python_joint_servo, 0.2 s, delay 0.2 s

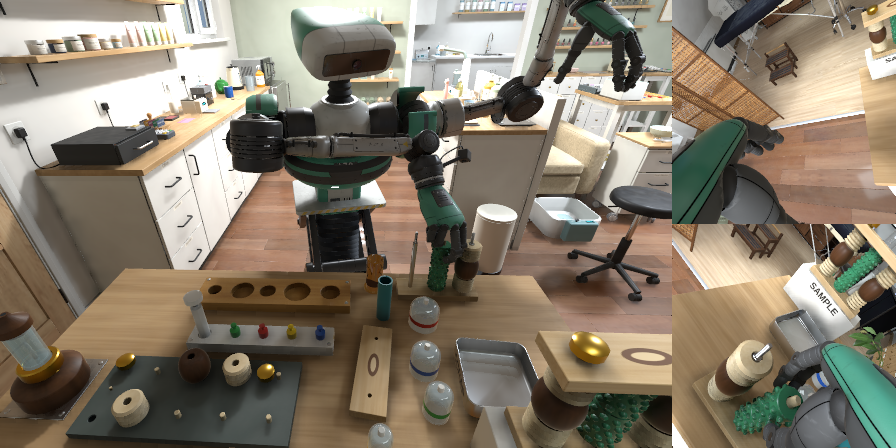R joints 109 3 -95 102 63 -83 92, 421 154 120, -1 0 -100, 99 17 -1, 36, tips 14 20 124, 24 71 125, 5 73 126, -10 43 56, -22 42 51. L joints 161 84 -94 102 88 -116 30, 342 448 431, 0 0 -100, -95 -30 0, 96, tips 15 12 123, 21 -106 124, 4 -106 125, -13 -107 122, -28 -104 102. Torso joints 237. Base. Camera 949 -157 530, -85 13 -51, 17 99 -2
right.servo_j([1.899, 0.051, -1.659, 1.774, 1.103, -1.455, 1.608])
right.gripper.move(0.036)
right.move_thumb(0.014, 0.020, 0.124)
right.move_index(0.024, 0.071, 0.125)
right.move_middle(0.005, 0.073, 0.126)
right.move_ring(-0.010, 0.043, 0.056)
right.move_little(-0.022, 0.042, 0.051)
left.servo_j([2.813, 1.458, -1.632, 1.786, 1.532, -2.026, 0.519])
left.gripper.move(0.096)
left.move_thumb(0.015, 0.012, 0.123)
left.move_index(0.021, -0.106, 0.124)
left.move_middle(0.004, -0.106, 0.125)
left.move_ring(-0.013, -0.107, 0.122)
left.move_little(-0.028, -0.104, 0.102)
torso.move(0.237)
base.move(0.000, 0.000, 0.000)

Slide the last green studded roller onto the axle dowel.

right.servo_j([1.899, 0.052, -1.659, 1.776, 1.104, -1.455, 1.609])
right.gripper.move(0.049)
right.move_thumb(0.015, 0.015, 0.124)
right.move_index(0.024, 0.077, 0.125)
right.move_middle(0.006, 0.080, 0.125)
right.move_ring(-0.010, 0.042, 0.059)
right.move_little(-0.022, 0.041, 0.054)
left.servo_j([2.813, 1.457, -1.632, 1.785, 1.531, -2.026, 0.519])
